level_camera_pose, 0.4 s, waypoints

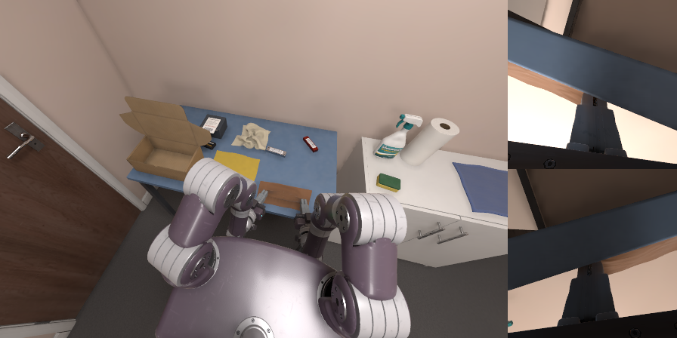R 222 802 366, 3 18 98, -99 -10 5, 2. L 49 802 412, 53 17 83, -85 15 51, 2. Base. Camera 1634, 0 82 57, 100 0 0
R555700341503518598401490505002 L512700353553517583415515551002 B500500500

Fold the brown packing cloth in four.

R555701341503518598400492504000 L512701352553517583416513552000
